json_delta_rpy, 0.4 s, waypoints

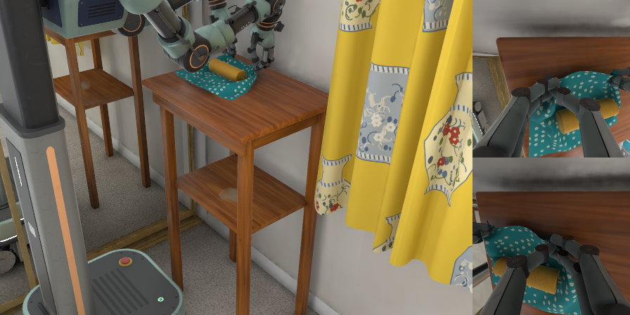R 598 -58 947, 10 30 -95, 12 -95 -28, 0, tips 0 -1 145, 12 7 147, -12 0 147. L 603 87 948, 10 -29 -95, -12 -95 28, 0, tips 0 5 144, 12 5 144, -12 -4 148. Base. Camera -479 -1265 1569, 55 66 -51, 78 -63 1

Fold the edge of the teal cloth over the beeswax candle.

{"right": {"position": {"x": -10.4, "y": -3.8, "z": 16.4}, "rotation": {"roll": 10.5, "pitch": -15.1, "yaw": 11.3}, "thumb": {"thumb_x": 0.0, "thumb_y": 20.4, "thumb_z": -12.9}, "index": {"index_x": 0.0, "index_y": -19.2, "index_z": -9.8}, "middle": {"middle_x": 0.0, "middle_y": -16.4, "middle_z": -9.4}}, "left": {"position": {"x": -15.1, "y": 2.6, "z": 14.9}, "rotation": {"roll": -10.8, "pitch": -15.4, "yaw": -11.1}, "thumb": {"thumb_x": 0.0, "thumb_y": -22.9, "thumb_z": -14.2}, "index": {"index_x": 0.0, "index_y": 14.0, "index_z": -8.8}, "middle": {"middle_x": 0.0, "middle_y": 23.8, "middle_z": -13.2}}, "base": {"forward": -0.1, "left": -0.2, "turn_left": 0.0}}
